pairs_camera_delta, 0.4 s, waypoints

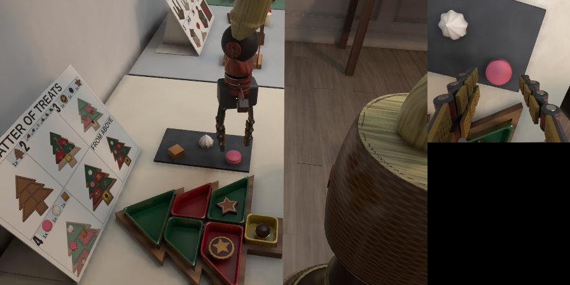R 55 -7 960, -1 76 65, 99 -9 11, 55. Camera 1481, 1 -76 -65

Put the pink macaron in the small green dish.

position x=-1 y=+34 z=+27 rotation rx=+0.0 ry=+0.0 rz=-0.1
